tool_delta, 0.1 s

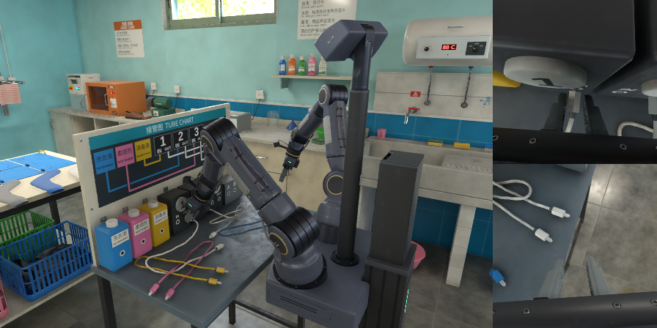R 166 574 1564, -35 94 6, 18 0 98, 30. L -231 632 1266, -44 85 28, 54 0 84, 22. Base. Camera 691, 0 31 95, 100 1 0

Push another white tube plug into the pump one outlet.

R500500500 L496500496500493500500 B500500500
